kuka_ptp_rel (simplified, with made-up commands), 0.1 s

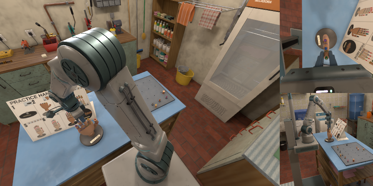R joints -31 20 1 116 -1 44 -73, 433 230 211, 1 0 -100, 96 27 1, 16. Torso joints 606. Base. Camera -8 109 777, 58 -35 -74, -51 -86 0

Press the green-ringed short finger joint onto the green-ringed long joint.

PTP_REL {A1 -0.03, A2 0.42, A3 0.02, A4 0.20, A5 -0.06, A6 -0.61, A7 0.10}
GRIP(0.2)
